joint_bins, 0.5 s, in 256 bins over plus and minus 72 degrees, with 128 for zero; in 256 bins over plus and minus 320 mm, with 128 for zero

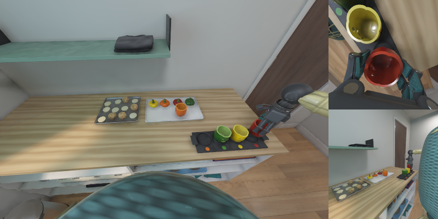R joints 127 78 52 120 -84 -85 -19, 584 -447 932, 0 0 -100, 86 -51 0, 75. Torso joints 587. Base. Head 11 45. Camera 130 14 1437, 69 13 -71, 19 -98 0

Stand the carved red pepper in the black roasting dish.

126 128 126 128 125 132 128 159 128 128 128 128 128 128
